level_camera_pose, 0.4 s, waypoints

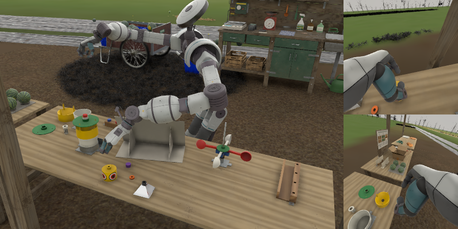R -632 631 2175, -15 93 -34, -91 0 41, 20, tips 24 30 133, 25 87 135, 8 54 93. L -346 914 1381, -43 88 18, 36 -1 93, 18, tips 24 -31 133, 26 -85 135, 9 -55 93. Base. Camera 1085, 1 45 89, 100 -1 0
R342658794485593466409500541020t500500500i500500500m500500500 L413728595457588518536499593018t500500500i500500500m500500500 B500500500

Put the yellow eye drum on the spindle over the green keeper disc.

R342658794485593466409500541021m500500499 L416752590455588516532499595018t500501500i500500499
